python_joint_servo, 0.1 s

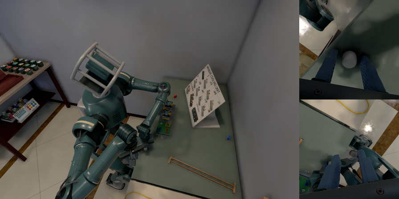R joints 114 70 -79 127 -61 112 111, 302 -278 274, 0 0 -100, -74 -67 1, 31. L joints 93 -1 -108 106 -92 71 47, 297 -72 15, 0 0 -100, 86 51 0, 41. Torso joints 293. Base. Camera 492 -600 1011, -20 69 -69, 97 26 -2
right.servo_j([1.995, 1.227, -1.372, 2.209, -1.070, 1.951, 1.932])
right.gripper.move(0.031)
left.servo_j([1.623, -0.011, -1.890, 1.852, -1.608, 1.245, 0.826])
left.gripper.move(0.041)
torso.move(0.293)
base.move(0.000, 0.000, 0.000)

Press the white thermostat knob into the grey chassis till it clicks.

left.servo_j([1.623, -0.011, -1.890, 1.852, -1.608, 1.245, 0.817])
left.gripper.move(0.001)
